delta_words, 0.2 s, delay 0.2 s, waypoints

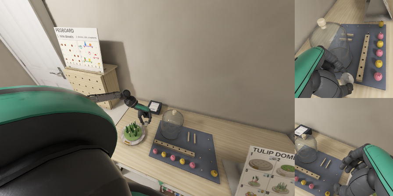R 400 237 117, -40 91 12, 29 1 96, 30, tips 15 24 125, 21 69 126, 4 70 125, -12 70 122, -28 72 109. L -10 514 398, 11 91 -40, -97 1 -24, 11, tips 15 -29 124, 15 -65 126, 7 -45 63, -10 -43 56, -22 -42 51. Base. Head 42 38. Camera 717, 0 62 79, 100 0 0

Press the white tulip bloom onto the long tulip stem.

R right 0 tipaway 0 close 1t500500500i500500500m500499500l500501500 L left 83 down 1 away 49 cw 5 close 11t501489497i502512497m500500500r500501500l501500500 B500500500
